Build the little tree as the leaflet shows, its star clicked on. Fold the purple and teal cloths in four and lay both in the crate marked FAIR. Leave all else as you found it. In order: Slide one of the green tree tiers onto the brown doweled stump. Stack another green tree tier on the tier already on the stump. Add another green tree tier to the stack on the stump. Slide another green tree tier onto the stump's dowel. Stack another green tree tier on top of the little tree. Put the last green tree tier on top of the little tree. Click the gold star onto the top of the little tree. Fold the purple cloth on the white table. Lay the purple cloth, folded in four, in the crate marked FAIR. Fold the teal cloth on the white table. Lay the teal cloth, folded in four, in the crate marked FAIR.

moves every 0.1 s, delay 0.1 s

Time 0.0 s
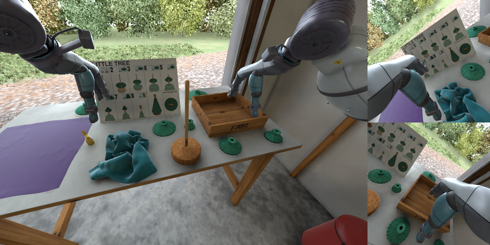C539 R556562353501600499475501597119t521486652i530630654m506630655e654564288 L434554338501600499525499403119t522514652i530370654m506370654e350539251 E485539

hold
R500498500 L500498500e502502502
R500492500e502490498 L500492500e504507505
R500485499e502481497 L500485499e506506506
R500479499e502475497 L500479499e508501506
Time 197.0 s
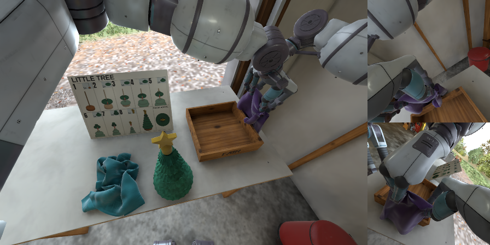C552 R577595366501600500402500480000t522546654i529565655m504560654e654548280 L582594339501600501402501480000t521458654i531440654m507443653e444505328 E500552

R457517491 L456518491e461500497
R460518492 L460519492e465503497
R463519493 L463520492e469506497
R466517494 L466518493e471507497
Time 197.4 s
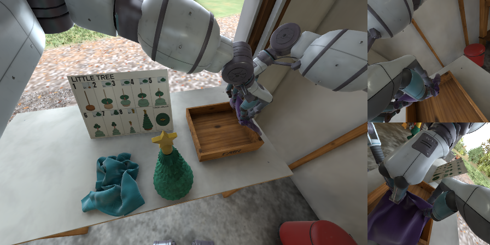C552 R558603362501600500402501481000t522546654i529565655m504560654e650550284 L563602335501600501402501480000t521458654i531440654m507443653e429506327 E500552

R467519492 L467519493e472509497
R468518493 L467519494e473508496
R469518494 L469520493499500501500e474509496
R472518495 L472518494e477509496
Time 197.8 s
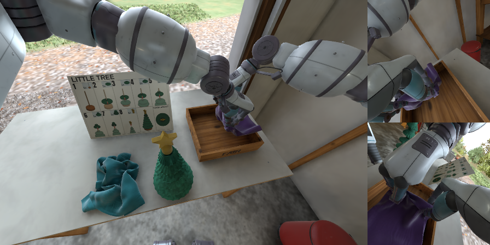C552 R546610360501600500402501480000t522546654i529565655m504560654e646554289 L551610333500600501402501480000t521458654i531440654m507443653e418510326 E500552

R476519495 L476519495e481511497
R480520496 L480520496e484512498
R485518497 L485520497e488513499
R489521497 L488522497e491512500
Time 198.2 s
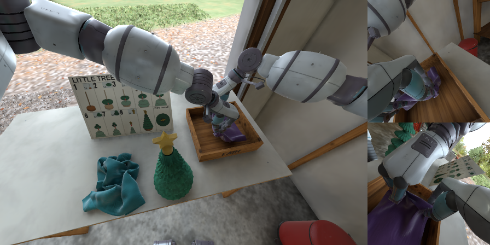C552 R537619359501600500402501480000t522546654i529565655m504560654e642558293 L542618331500600500402500480000t521458654i531440654m507443653e411516325 E500552

R492520498 L491520498
R493518499500500501500 L493518499
R493518499 L493519499
R493518499e495505503 L493518499
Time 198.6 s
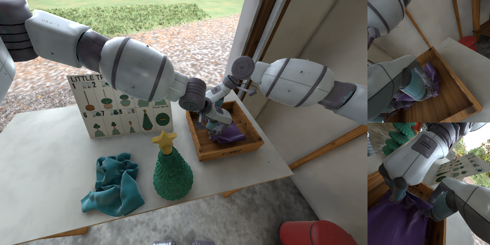C552 R533626357500600500402500480000t522546654i529565655m504560654e640561293 L537626330500600500402500480000t521458654i531440654m507443653e409520325 E500552

R493515499 L494515498
R495510500t504538483m503489494 L495511499t504462484i498522489
R497508498t503527489i500485493m503495496 L496508498t503471489i498512494m499500498
R498504499t501507496i500503499m501508499 L497504500t501490496i500493501m499488501
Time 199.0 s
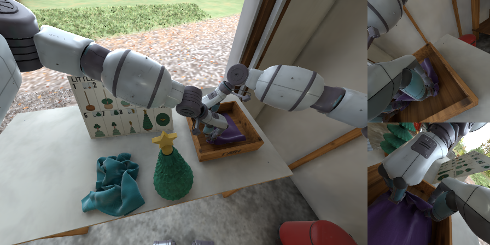C552 R531631357500600500402500480000t522546654i530565655m504561654e639563294 L535631330500600500402500480000t521457654i529439654m507442652e407525325 E500552

Rt500492499i500516501m500518501 Lt501504499i500490499m499482501
R498501500t499488500i499514500m501516500 L499501500t501509501i501482501m500483502
R498500500t499487501m501511500 L499500500t500512502i501484500m500487502
R498499500t500495501i500502500m501503500 L498500499t500505501i500492500m500494501
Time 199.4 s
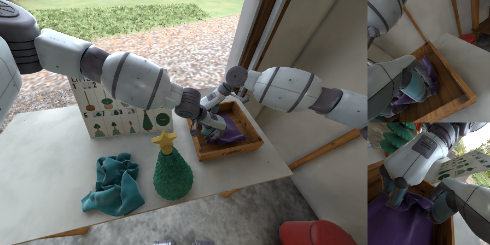C552 R530632357500600500402500480019t521539653i530579655m506578654e639564294 L535632330500600500402500480017t521461653i530424655m506424654e406525325 E500552

R499498500 L498498499t500501500
R498497499t500501500i500499500 L499497500i500501500
R498497499 L499497500t500499500
R498498500 L499498500i500501500
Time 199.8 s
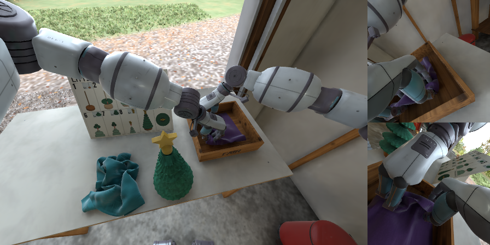C552 R529631356500600500402500480022t521537653i530579655m506580655e639563295 L534631329500600500402500480023t521464653i530420654m506420655e406524324 E500552

R498501500 L499500500m500501500
R498503500 L500503501
R499505500 L500506500
R500506500 L499506500
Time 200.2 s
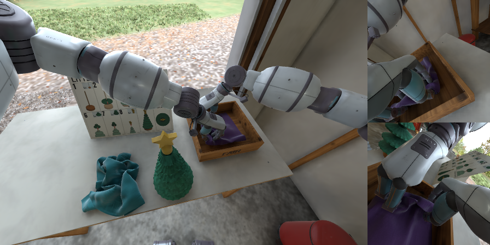C552 R529632356500600500402500480022t521537653i530579655m506580655e638564295 L534632329500600500402500480022t521463653i530421654m506421654e406525324 E500552

R500503500 L499502500
R500497500 L500497500
R501487500 L502487500e501488499
R502478500 L502478500e502479498
